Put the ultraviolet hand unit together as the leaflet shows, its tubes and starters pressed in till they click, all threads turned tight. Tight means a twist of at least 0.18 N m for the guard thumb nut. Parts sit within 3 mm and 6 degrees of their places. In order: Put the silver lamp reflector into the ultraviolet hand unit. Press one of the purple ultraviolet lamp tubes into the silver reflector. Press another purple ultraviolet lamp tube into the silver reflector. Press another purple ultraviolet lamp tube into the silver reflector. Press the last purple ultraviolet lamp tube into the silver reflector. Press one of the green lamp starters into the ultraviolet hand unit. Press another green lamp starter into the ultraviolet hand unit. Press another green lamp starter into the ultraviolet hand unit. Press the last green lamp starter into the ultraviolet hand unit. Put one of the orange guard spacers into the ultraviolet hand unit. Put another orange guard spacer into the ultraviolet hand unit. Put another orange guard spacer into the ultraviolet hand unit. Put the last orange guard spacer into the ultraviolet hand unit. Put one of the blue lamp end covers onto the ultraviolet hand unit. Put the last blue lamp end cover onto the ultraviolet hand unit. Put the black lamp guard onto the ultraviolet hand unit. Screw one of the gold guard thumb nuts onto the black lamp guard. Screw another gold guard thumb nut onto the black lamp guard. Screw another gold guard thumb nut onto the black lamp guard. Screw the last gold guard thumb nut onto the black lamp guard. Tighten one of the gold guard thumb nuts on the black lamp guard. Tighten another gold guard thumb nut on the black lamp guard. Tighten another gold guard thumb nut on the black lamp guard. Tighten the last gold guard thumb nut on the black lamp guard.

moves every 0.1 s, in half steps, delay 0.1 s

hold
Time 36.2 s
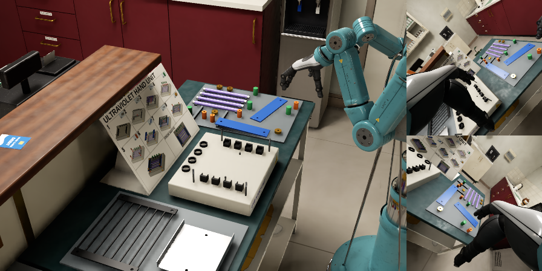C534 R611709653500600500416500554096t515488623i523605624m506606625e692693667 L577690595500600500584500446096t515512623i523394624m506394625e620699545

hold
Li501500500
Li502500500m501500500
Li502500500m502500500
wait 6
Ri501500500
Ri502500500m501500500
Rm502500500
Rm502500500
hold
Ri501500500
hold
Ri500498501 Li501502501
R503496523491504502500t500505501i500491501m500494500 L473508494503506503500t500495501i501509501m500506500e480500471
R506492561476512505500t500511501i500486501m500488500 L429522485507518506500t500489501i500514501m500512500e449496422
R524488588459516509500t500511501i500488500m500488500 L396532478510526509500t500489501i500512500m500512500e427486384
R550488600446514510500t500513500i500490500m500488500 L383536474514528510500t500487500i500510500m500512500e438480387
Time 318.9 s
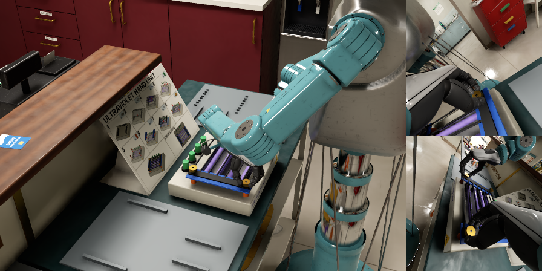C534 R554737597501600501420501439025t514527625i524566625m506569626e628679656 L528737539500600500403500526018t520468624i524436625m506435624e528664488

R503500497498558500500t503527490i498486496m499488495
R501500496500592500500t503523492i498487496m499492496
R501500496500606500500t505520494i498489497m500494498
R500498500500590500500t505511497i499495498m500497499 L501500502
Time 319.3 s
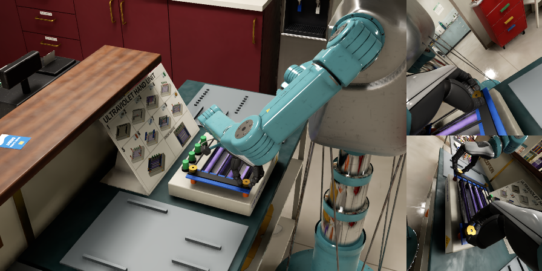C534 R554737597501600500406501465016t510532624i524563625m506563624e635684648 L528737539499600500403500526018t519468624i524436625m505435624e528664488

R500498500502548500500t505500500i500501500m500499500
R500498500502496500500t506498501i500503501m500499500e496498509
R500496500500446500500t506497501i500503501m500501500e470478581
R500498498500410500500t505498500i500503500
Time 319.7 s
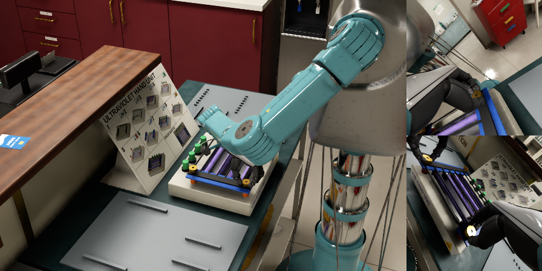C534 R554737597501600500400501499019t507530623i524564625m506565625e641688634 L528737539500600500403500526017t519468624i524437625m505435624e528664488

R500500500498394500500t503498500i500503500m500502500
R500502502498412500500t504502500i499498499m500501500
R499500504498456500500t504509499i499494499m500497499
R502500500498508500500t504519495i498489497m500492497
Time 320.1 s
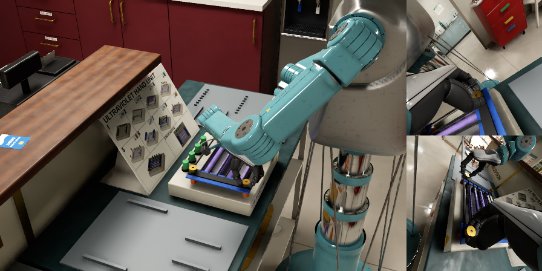C534 R554737597501600501421501439024t512528624i524567625m506567625e628678657 L528737539500600500403500526017t519468624i524436625m505435625e528664488

R502500499500558500500t504527490i498486496m499488496
R500500498500592500500t504526490i498486496
R499500498500606500500t506523492i498487496m500491497
R500498500502590500500t509520493i498490497m500492497
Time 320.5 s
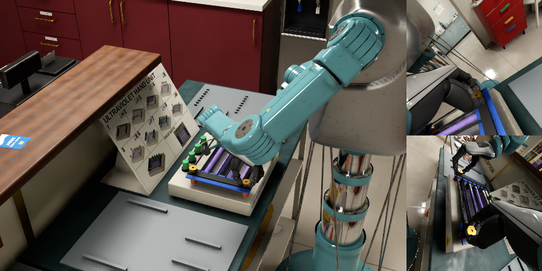C534 R554737597501600500406501465016t510532623i524563625m506564624e635683648 L528737539500600500403500526017t519468624i524436625m505435625e528664488

R500498502502552500500t512516495i498493498m500494498
Rt514512497i498495498m500495498
Rt514510498i499497499m500496499
Rt514508499m500497499
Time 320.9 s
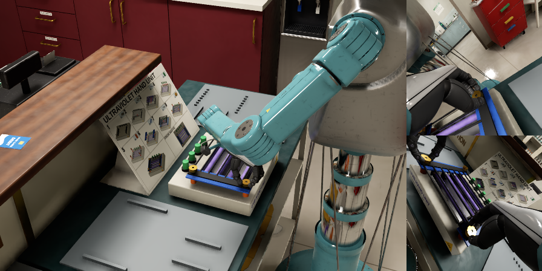C534 R554737596501600499400501505016t507533623i524562625m506565625e642688632 L528737539500600500403500526017t518468624i524436625m505435625e528664488

Rt510506499i499497499 Lt494488496i499504499m501506498
Rt503502500i499498500m500499500 Lt497495499i500502500m501502500
Rt499500500i499500500m500501500 Lt500501500i500499500m500499500
Rt499499500i500501500 Lt499501500i500499500
